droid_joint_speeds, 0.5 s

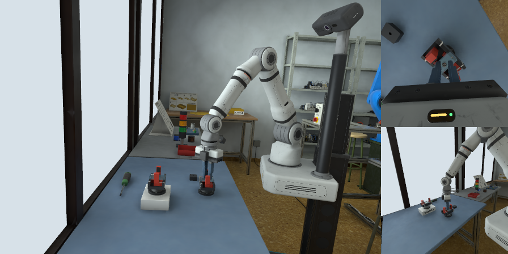R joints -42 29 115 0 36 -22, 414 314 74, 0 0 -100, -89 45 0, 15. Torso joints 491. Base. Camera 295 1345 469, 19 -97 -18, -98 -20 6

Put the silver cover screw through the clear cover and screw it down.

[0.00, 0.00, 0.00, 0.00, 0.00, -0.01, 1.00, 0.000, 0.000, 0.000, 0.000]
